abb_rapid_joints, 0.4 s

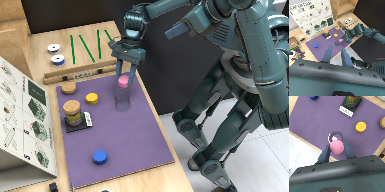R joints 68 10 -59 96 -124 98 28, 488 44 988, 29 26 -92, 68 -73 1, 42. L joints 87 61 -24 107 -70 102 6, 390 263 1292, 48 -57 -67, -76 -65 0, 30. Torso joints 379. Base. Camera 659 910 1714, -20 -71 -68, -95 30 -3
T_ROB_R: MoveAbsJ [67.6,9.9,-58.8,96.5,-124.2,97.8,28.3], vmax, fine, tool0;
T_ROB_R: g_MoveTo 42.2;
T_ROB_L: MoveAbsJ [87.5,61.2,-23.7,106.8,-70.5,102.3,6.0], vmax, fine, tool0;
T_ROB_L: g_MoveTo 29.6;
Set_torso [379.4];
Set_base [0.0,0.0,0.0];

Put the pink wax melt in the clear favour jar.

T_ROB_R: MoveAbsJ [67.3,6.9,-61.0,89.7,-126.5,93.2,26.0], vmax, fine, tool0;
T_ROB_R: g_MoveTo 38.3;
Set_base [-0.2,0.1,0.0];
